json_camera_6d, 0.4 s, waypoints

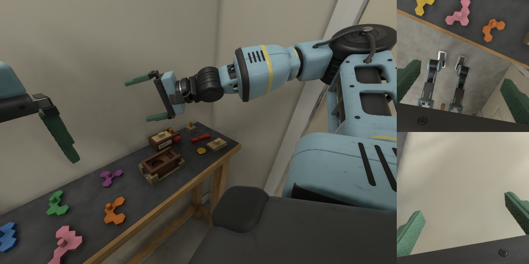R -170 -89 441, -96 18 19, -26 -75 -60, 110. L -218 58 171, 0 83 55, 58 -45 68, 110. Base. Camera 393, 0 -83 -55
{"right": {"position": [-0.170, -0.089, 0.441], "rotation": [-0.039, 0.633, -0.773, -0.260, -0.754, -0.604], "gripper": 0.110}, "left": {"position": [-0.218, 0.058, 0.171], "rotation": [-0.811, -0.324, 0.487, 0.584, -0.449, 0.676], "gripper": 0.110}, "base": [0.000, 0.000, 0.000]}

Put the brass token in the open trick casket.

{"right": {"position": [-0.164, -0.067, 0.460], "rotation": [-0.430, -0.030, -0.902, -0.313, -0.932, 0.180], "gripper": 0.110}, "left": {"position": [-0.217, 0.058, 0.171], "rotation": [-0.811, -0.324, 0.487, 0.585, -0.449, 0.676], "gripper": 0.110}, "base": [0.000, 0.000, 0.000]}
